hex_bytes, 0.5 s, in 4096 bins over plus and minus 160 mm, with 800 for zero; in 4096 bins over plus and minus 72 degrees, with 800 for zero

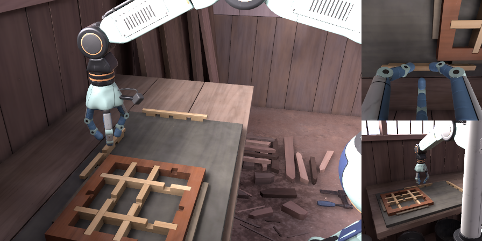R -188 436 773, 1 100 0, -70 0 -71, 35, tips 0 -26 146, 22 13 147, -22 13 147. Base. Camera 505, 0 45 89, 100 0 0

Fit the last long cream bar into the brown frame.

7FB7FE8357FF8027FBBF5800800800800800800800800800800800800
